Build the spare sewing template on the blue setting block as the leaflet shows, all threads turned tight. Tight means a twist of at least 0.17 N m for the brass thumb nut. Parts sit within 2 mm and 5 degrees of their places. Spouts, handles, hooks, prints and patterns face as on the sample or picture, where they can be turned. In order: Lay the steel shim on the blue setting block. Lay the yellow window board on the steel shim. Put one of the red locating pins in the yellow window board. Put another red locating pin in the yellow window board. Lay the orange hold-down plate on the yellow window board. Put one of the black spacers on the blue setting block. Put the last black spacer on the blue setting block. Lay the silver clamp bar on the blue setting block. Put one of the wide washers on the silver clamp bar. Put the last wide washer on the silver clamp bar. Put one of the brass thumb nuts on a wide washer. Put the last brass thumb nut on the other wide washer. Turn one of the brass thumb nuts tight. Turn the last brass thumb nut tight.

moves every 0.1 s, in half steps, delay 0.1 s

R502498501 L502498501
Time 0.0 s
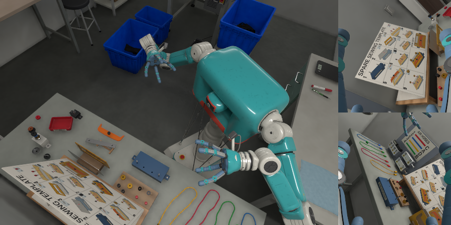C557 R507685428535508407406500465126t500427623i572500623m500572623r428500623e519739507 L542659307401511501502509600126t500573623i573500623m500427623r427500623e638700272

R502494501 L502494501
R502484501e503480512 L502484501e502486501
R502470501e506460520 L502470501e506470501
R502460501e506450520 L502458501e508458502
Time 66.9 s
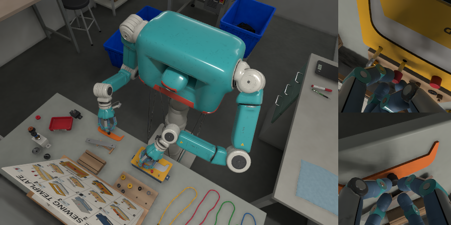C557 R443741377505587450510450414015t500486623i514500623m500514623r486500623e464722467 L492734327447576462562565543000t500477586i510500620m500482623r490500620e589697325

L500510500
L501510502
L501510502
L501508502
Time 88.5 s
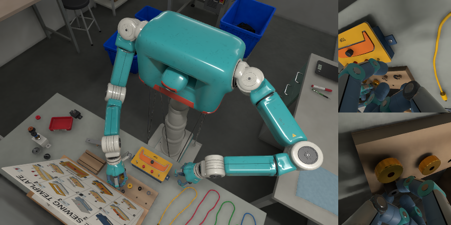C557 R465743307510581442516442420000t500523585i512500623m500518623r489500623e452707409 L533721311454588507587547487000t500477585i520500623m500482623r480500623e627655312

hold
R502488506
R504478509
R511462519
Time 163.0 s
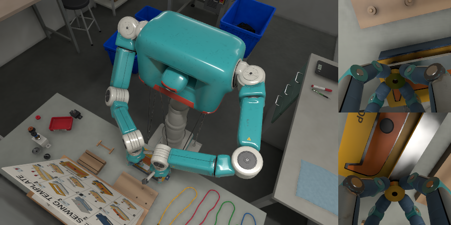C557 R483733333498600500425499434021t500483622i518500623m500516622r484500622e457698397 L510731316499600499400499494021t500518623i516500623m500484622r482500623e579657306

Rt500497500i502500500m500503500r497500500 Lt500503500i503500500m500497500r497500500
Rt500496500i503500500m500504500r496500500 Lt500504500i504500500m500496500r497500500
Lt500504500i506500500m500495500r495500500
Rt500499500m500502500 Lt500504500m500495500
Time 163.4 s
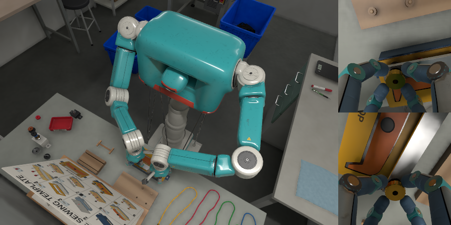C557 R483733333498600501425499434029t500478622i521500623m500520622r480500622e457698397 L510731316499600498400499494029t500522623i520500623m500480622r479500623e579657306

Rt500499500i503500499m500503500r497500500 Li504500500m500496501
Rt500498501i503500500m500503501r497500501
R501496502500492500500m500503501r497500501 L502498503500492500500r499500500
R501496502500456500500t500498501 L502498503500456500500e500500500
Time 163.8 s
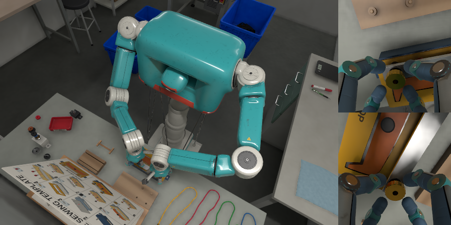C557 R483733333498600501427499432033t500477623i524500623m500523623r477500623e457698397 L510731316499600498400499492035t500524623i524500623m500476623r476500623e579658306

R501496502500418500500r498500500 L501496502500418500500
R501498502500398500500m500501500 L498496501501398502500
R501498502502394499500r499500500 L500498503501394502500
R503496500502394499500 L501496502500394500500
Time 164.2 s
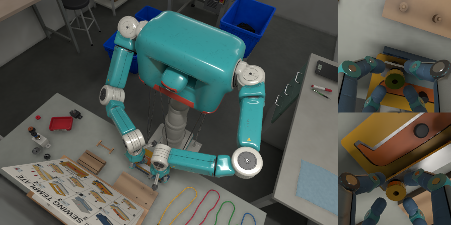C557 R483733333498600501486500401035t500476623i524500623m500524623r476500623e450694395 L510731316499600498428498430035t500524623i524500623m500476623r476500623e580660306

R501496502500394500500 L501496502500394500500
R501496502500394500500 L501498502501394502500
R501496502502394499500 L500498503501394502500e504510502
R501498502502396499500 L501498502501396502500
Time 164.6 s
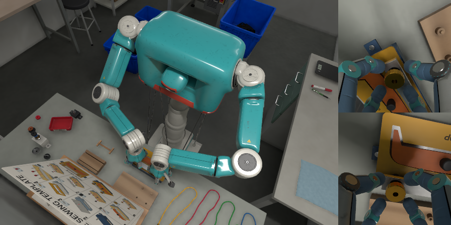C557 R483733333498600501560502420035t500476623i524500623m500524623r476500623e445688393 L510731316499600499498499400035t500524623i524500623m500476623r475500623e581663307

R501498502500396500500 L500496500500394500500
R501496502500394500500 L501496502500394500500
R501496502500394500500 L501498502501394502500
R501496502502394499500 L501498502501394502500
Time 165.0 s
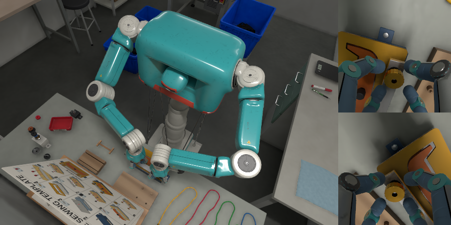C557 R483733333498600500599502486035t500476623i524500623m500524623r476500623e441682391 L510731316499600499570500428035t500524623i524500623m500476623r475500623e582667308

R501498502502394499500 L501498502501394502500
R501498502500394500500 L501496502500394500500
R501496502500394500500 L500496503500394500500
R501496502502396499500 L500498503501394502500
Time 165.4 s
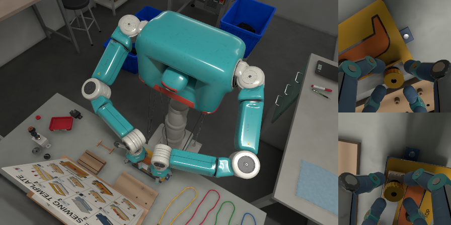C557 R483733333498600501580501560035t500476623i524500623m500524623r476500623e439677389 L510731316499600498600501498035t500524623i524500623m500476623r475500623e582672310

R501498502500394497500 L501498502501394502500
R501498502499394498500 L503498500500394500500e501518509
R501496502500394500500 L500496500500394500500
R501496502500394500500 L500496503501394502500
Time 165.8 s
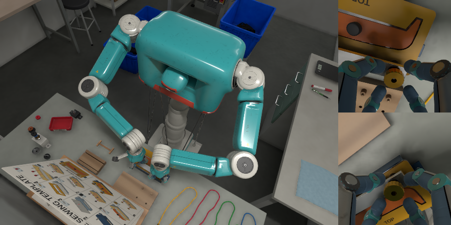C557 R483733333498600501514500599035t500476623i524500623m500524623r476500623e437672387 L510731316499600499572501570035t500524623i524500623m500476623r475500623e583677312

R501498502500402500500 L501498502501402502500
R501498502500438500500 L501498502500438500500
R501496502500476500500
L501496502498496501500
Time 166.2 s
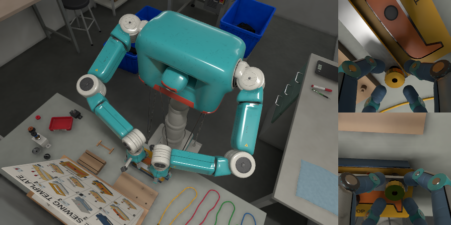C557 R483733333498600501467499594035t500476623i524500623m500524623r476500623e437670386 L510731316499600499532501595035t500524623i524500623m500476623r475500623e583680314

hold
L501498502
Rt500504500i496500500m500496500r503500500 Lt500497500i497500500m500504500r504500500
Rt500505500i495500500m500495500r504500500 Lt500496500i496500500m500505500r505500500
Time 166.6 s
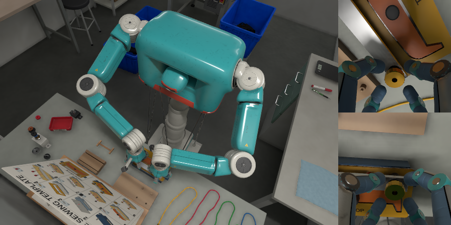C557 R483733333498600501467499594034t500476623i524500623m500524623r476500623e437670386 L510731316499600498532502595034t500524623i524500623m500476623r476500623e583681314

R501498502t500505500i495500500m500495500 Lt500496500m500505500
Rt500505500i495500500m500495500r504500500 Lt500496500i496500500m500505500r505500500
Rt500503500r504500500 Lt500496500i496500500r504500500
Rt500501499i499500499m500499499r501500500 Lt500501500i500500501m500501499r501500499
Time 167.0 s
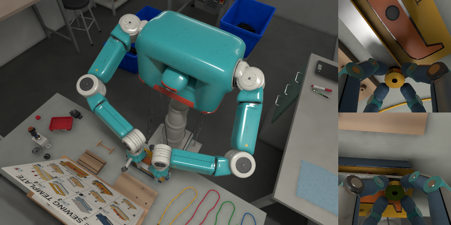C557 R483733333498600501467499594023t500482624i518500623m500518623r480500623e437670386 L510731316499600498532502595023t500519623i519500623m500482623r482500623e583681314

R501498502500508500500t500507496i490500495m500490495r508500496 L501498502500508500500t500493497i490500496m500512495r511500495
R501498502500544500500t500509496i488500494m500488494r510500495 L501498502500544500500t500487493i481500490m500520489r520500489
R501498502500582500500 L501496502498582501500t500491496i487500493m500514493r514500494
R502496503500602500500t500510495i485500493m500486493r512500494 L501496502497602500500t500490495i486500492m500515492r515500492
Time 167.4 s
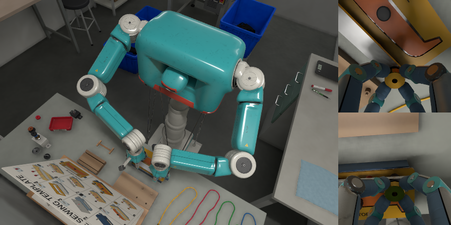C557 R483733333498600501498499600019t500483623i517500622m500516622r484500621e437672387 L510732316498600498560502580019t500517622i517500622m500485622r484500622e583679313

R501496504498606501500t500512494i483500491m500484491r514500493 L501496502499606498500t500489494i483500491m500518490r517500491
R500496503498606501500m500483491 L501496502499606498500t500487494i482500490m500519489r518500490
R501496502500606500500t500514493i482500490m500482490r516500492 L501496502499606498500r519500489
R500496503500606500500t500511494i485500492m500485492r513500493 L501496502499606498500m500520488
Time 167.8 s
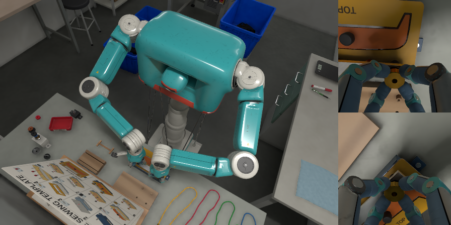C557 R483733333499600501569501572019t500484622i516500622m500515622r484500621e438676389 L510732316499600498599502514018t500516622i517500622m500485622r485500622e583673310

R500496503500604500500 L501496502499604498500t500487493
R500496503501604502500t500510495i487500494m500487494r511500495 L501496502497604500500t500488493e497472490
R500496503501606502500t500511494i485500492m500485492r513500493 L503496500497606500500m500519489r518500490
R500496503498606501500t500513493i483500490m500482490r516500491 L503496500499606498500t500487492i481500489m500521487r520500488
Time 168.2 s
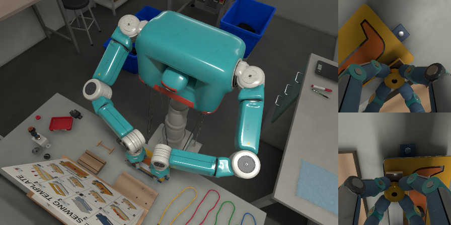C557 R483733333499600501600501503019t500484622i516500622m500516622r484500621e441681390 L510732316498600498581500441018t500516622i517500622m500485622r485500622e582668308

R500496503498608501500t500514492i481500489m500480488r518500490 L503496500499606498500t500486492i479500488m500523486r522500487
R500496503500606500500 L503494500499606498500t500485492i478500487m500524485r523500486
R500496503500606500500 L503494500497606500500t500484491i477500486m500526484r524500485
R500496503501606502500t500514492i480500488m500479487r518500489 L503496500497606500500r524500484
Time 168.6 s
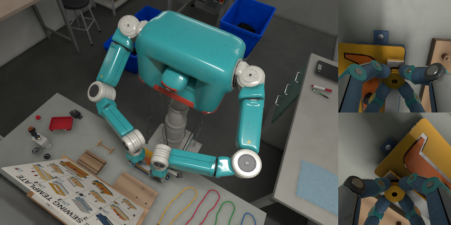C557 R483733333499600501573501431018t500484622i516500622m500516622r484500621e444687393 L510732316498600499515499401018t500516622i516500622m500485622r485500622e581664307

R500496503501606502500r519500489 L503496500499606498500
R500496503498606501500i479500488m500478487 L502494499499606498500m500525484
R500496503498608501500t500515492 L502494499497606500500
R500496503500606500500 L502494499497606500500
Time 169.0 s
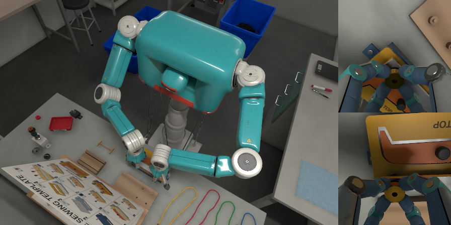C557 R483733333499600500503500400018t500484622i516500622m500516622r484500621e449692395 L510732317499600499441498419018t500516622i516500621m500485622r485500622e580661306

R500496503501606502500e523520508 L502494499497606500500i478500487r524500485
R500496503500606503500 L502496499497606500500
R500496503498598501500 L502494499497598500500
R500496503500562500500 L500494500499562498500
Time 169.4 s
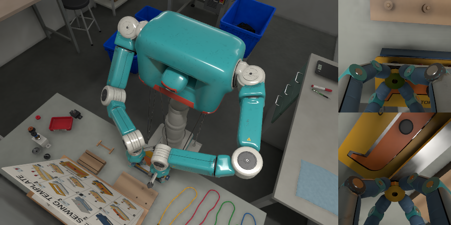C557 R483733333499600500433499426018t500484622i516500622m500516622r485500621e455697397 L510732317499600499401498483018t500516622i516500622m500485622r485500622e579658306

hold
Rt500514492i480500488m500479488r517500490 L500494500498504501500
R500496503498500501500 Li479500488m500524485
hold
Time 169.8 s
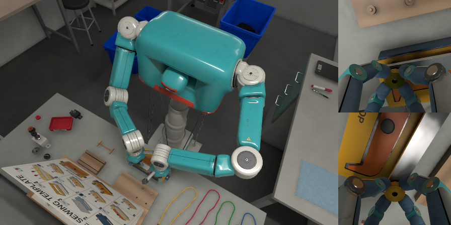C557 R483733333499600501425500434018t500484622i516500622m500516622r485500621e456698397 L510732317499600498400499494018t500516622i516500622m500485622r485500622e579657306

hold
Rt500511494i484500492m500484491r513500493 Lt500488494i484500491m500518489r518500490
Rt500504499i494500498m500494498r505500498 Lt500496498i494500497m500507497r506500497
Rt500499500i501500500m500501500r499500500 Lt500501500i501500500m500499500r499500500
Rt500498500i502500500m500502500r498500500 Lt500502500i502500500m500498500r498500500
Rt500497500i503500500m500503500r497500500 L500496500t500503500i503500500m500497500r498500500
Rt500496500i503500500m500504500r496500500 Lt500504500i504500500m500497500r497500500
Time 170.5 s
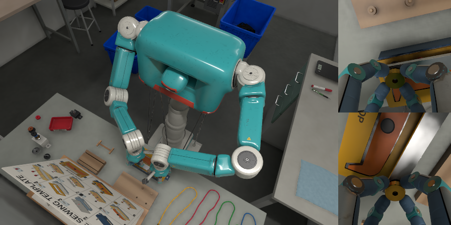C557 R483733333498600500425499434024t500481623i519500623m500518622r483500621e456698397 L510731316498600498400498493023t500519622i518500622m500482622r481500622e579657306

Rt500495500i505500500m500505500r495500501 Lt500503500m500497500
Rt500496500m500505500r495500501 Lt500501500
Rt500497500r496500501 Lt500501500i502500500m500496500r497500500
Rm500502501r497500501 Lt500502500i502500500r497500500
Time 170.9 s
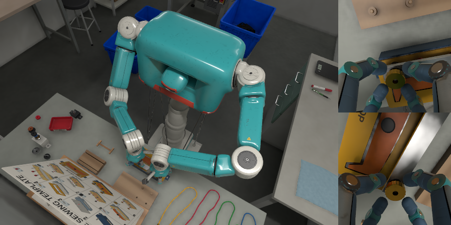C557 R483733333498600500425499434034t500476623i524500623m500523622r477500622e456698397 L510731316498600498400498493029t500522622i522500622m500479622r479500622e579657306

R501496502500492500500 L501498502500492500500t500502501i502500501m500497501r497500501
R501496502500456500500m500501501 L501498502500456500500t500502501i502500501e500500500
R501496502500418500500 L501496502501418502500r498500501
R501498502500398500500 L500496503501398502500m500499500r499500500
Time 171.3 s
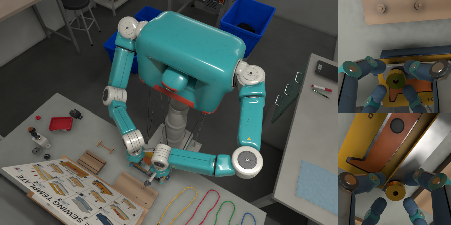C557 R483733333498600500450500414036t500476623i524500623m500525623r476500623e453696396 L510731316498600498407498463035t500524623i524500623m500476623r476500623e579658306

R501498502500394500500 L501498502501396502500
R501496502502396499500 L501498502501396502500
R501496502502394499500 L501498502501394502500
R501496502500394500500 L500498503501394502500e502512503
